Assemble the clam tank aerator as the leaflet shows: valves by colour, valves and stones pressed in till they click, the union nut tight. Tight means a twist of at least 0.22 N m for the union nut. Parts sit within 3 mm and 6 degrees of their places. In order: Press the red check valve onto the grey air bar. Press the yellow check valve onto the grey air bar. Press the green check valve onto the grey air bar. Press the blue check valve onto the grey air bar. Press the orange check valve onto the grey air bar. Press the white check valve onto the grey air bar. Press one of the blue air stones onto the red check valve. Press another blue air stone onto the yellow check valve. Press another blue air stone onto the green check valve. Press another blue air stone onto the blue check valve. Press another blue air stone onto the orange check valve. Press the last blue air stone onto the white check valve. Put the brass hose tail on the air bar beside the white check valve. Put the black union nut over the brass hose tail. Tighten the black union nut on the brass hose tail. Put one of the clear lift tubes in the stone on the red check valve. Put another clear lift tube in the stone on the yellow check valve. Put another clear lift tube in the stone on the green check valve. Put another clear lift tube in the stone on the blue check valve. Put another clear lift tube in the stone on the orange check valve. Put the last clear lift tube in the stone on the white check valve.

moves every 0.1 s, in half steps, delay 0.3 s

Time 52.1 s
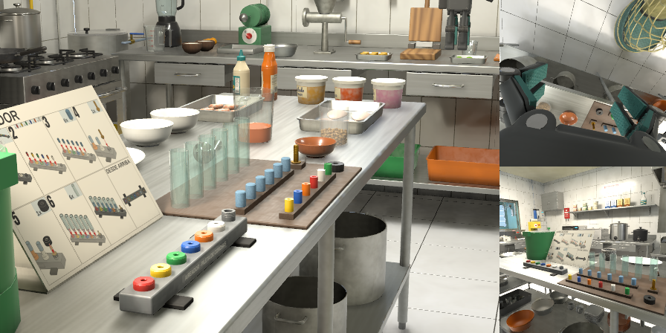C513 R625550771500600501472501404112e626439663

hold
B500500505
B500500518
R497498498 B500500534
B500500549
B500500559
R498500496 B500500565
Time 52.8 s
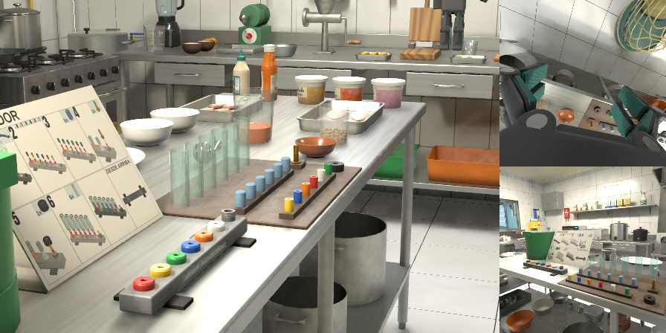C513 R619550768500600500476500403112e625439661

B500500565
B500500560
B500500551
B500500537
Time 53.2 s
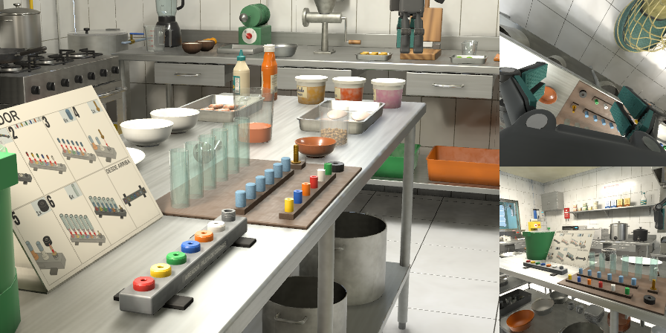C513 R589550751500600500494500400112e615439648

R503500502 B500500520
R505500503 B505500506
R504500505 B517500500
B529500499
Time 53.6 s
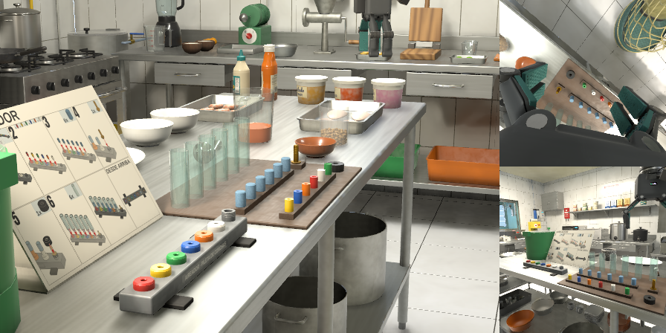C513 R569550735500600501508501400112e608439635

B534500500
R495500497 B530500500
R506496499 B516500499
hold
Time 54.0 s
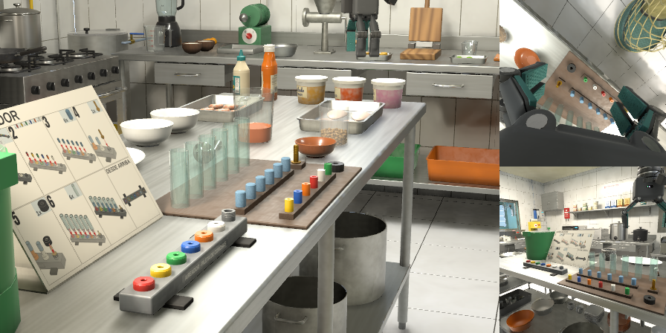C513 R560550735500600500508500400112e601439635

hold
hold
hold
hold
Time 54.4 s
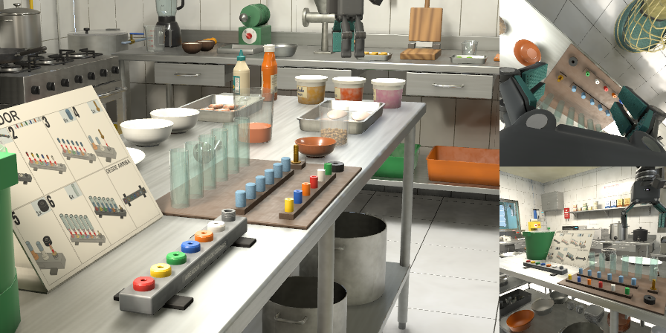C513 R555550735500600500508501400112e593439634

hold
hold
hold
R492514487500504500460
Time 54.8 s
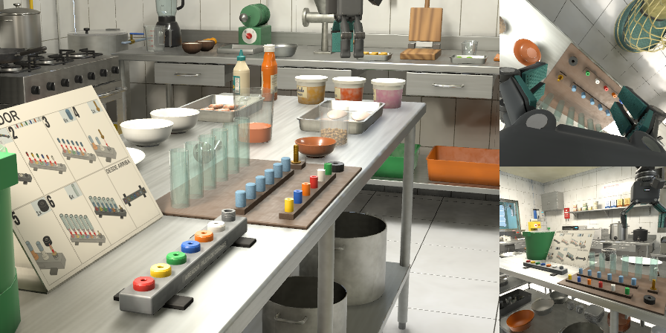C513 R554550735500600500508500400112e593439634

R487528472500508500460
R478542457500510500460
R472554445500514500460e468526464
R468562440500516500466e463532458
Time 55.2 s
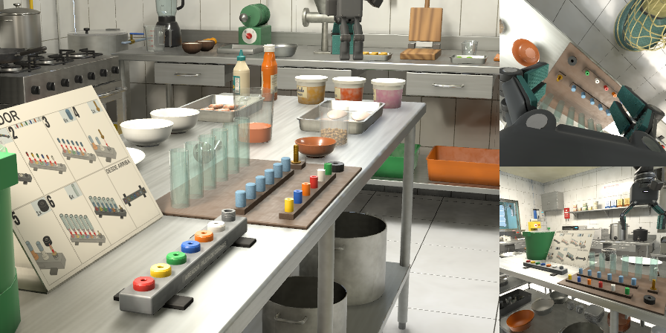C513 R553552733500600500506500400102e592439633

R467564437500516500500e465534459
R469564438500516500500e481520478
R469566438500516500500e491508492
R470568441499516502500e486512493
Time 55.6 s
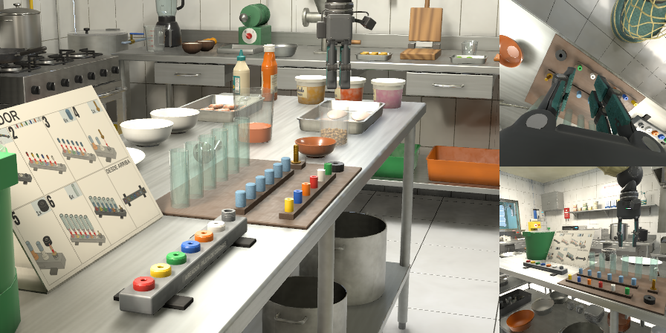C513 R547565721500600500495501400036e586445626

R468570443499516502500e488508504
R470572444499518502500e482514505
R474572449499516502500e476514511
R478572457500514500500e478510526
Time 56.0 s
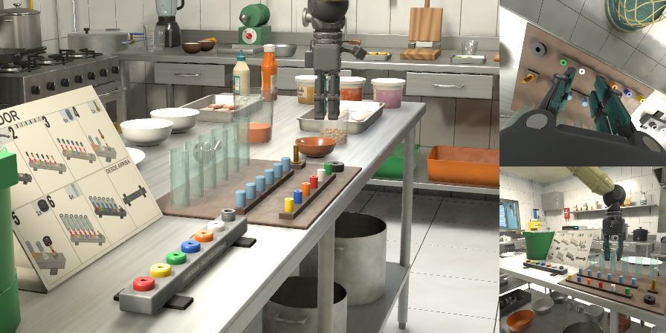C513 R540580707500600501483501402036e581449621

R483568467500514500500e474514524
R489552481499510502500e474518514
R495534489
R501518496
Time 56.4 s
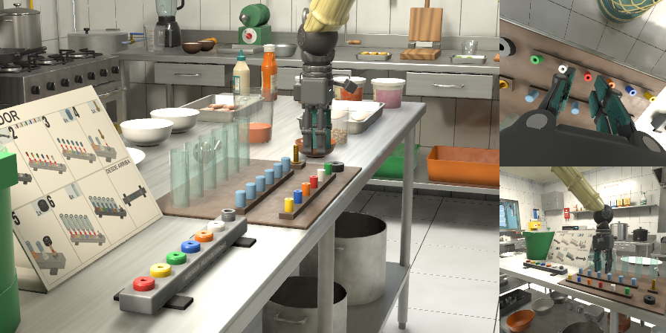C513 R534596697501600500471501404036e576452624

hold
hold
hold
hold
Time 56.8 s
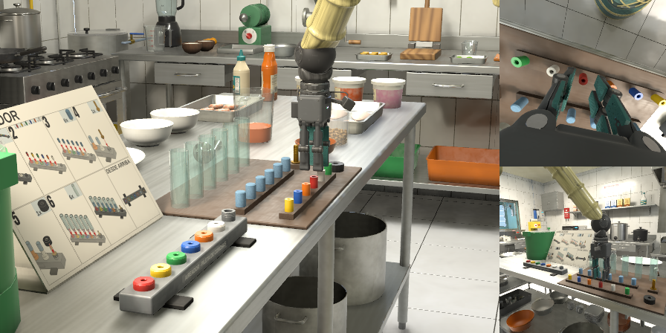C513 R533603695500600500468500405036e572455626

hold
R498516499
R499532497
R499540497
R501538498
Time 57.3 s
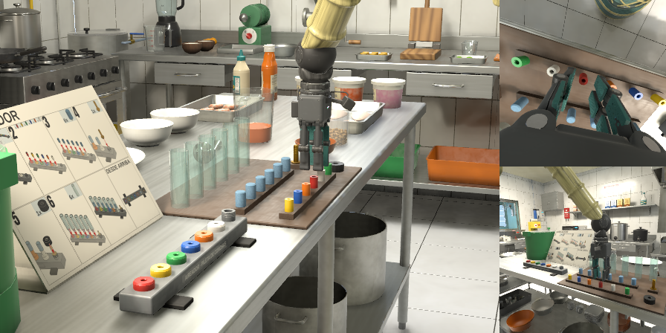C513 R533603695500600500468500405036e572455626

R500526500
R500516500e488510504
Re494506498
hold
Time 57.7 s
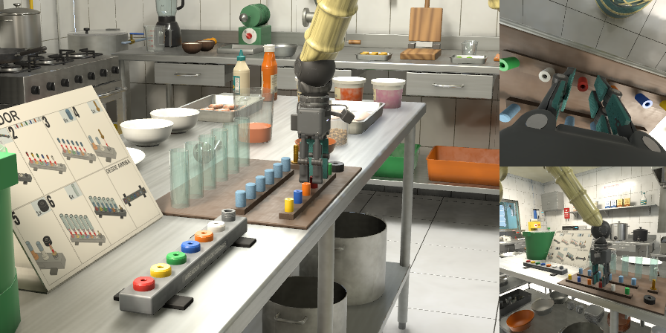C513 R533611695500600500468500405036e568457631

hold
R501500498500500500464
R501500498
R500498500
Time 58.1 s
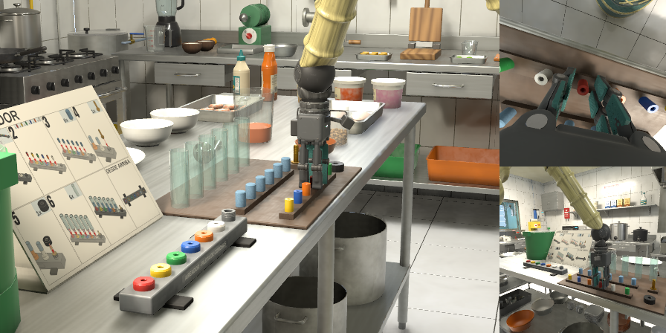C513 R532613695500600500468500405036e566459632

hold
hold
hold
hold
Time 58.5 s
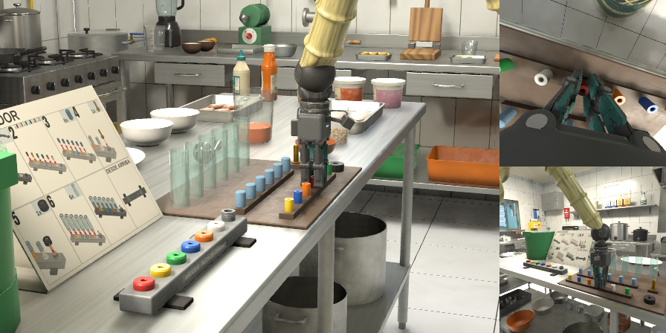C513 R533613695500600500468500405014e566459632

hold
R501496498
R501488498
R500474500
R498458496
R489438476
